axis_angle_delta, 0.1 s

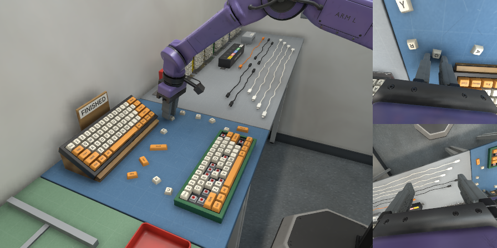R 353 -58 1146, 0 0 -100, 0 100 0, 94. L 666 259 841, 18 0 -98, 1 100 0, 22. Camera 196 877 1320, 45 -69 -56, -84 -54 0

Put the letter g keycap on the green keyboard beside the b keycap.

right position: 0.0 0.0 0.0; rotation: -0.15 0.19 -0.97 0.1
left position: 0.0 0.1 0.0; rotation: 0.52 -0.57 -0.64 0.1; gripper: 2.3
